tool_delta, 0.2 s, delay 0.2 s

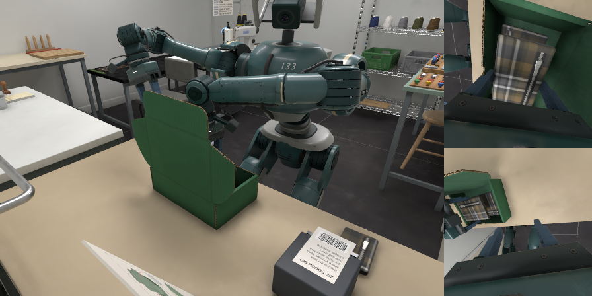R -217 298 858, 26 94 -23, -70 34 63, 65. L -52 405 671, 0 100 0, -67 0 -75, 94. Base. Camera 501, -1 47 88, 100 1 0

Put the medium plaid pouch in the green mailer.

R500500500 L500500556500500500490 B500500500
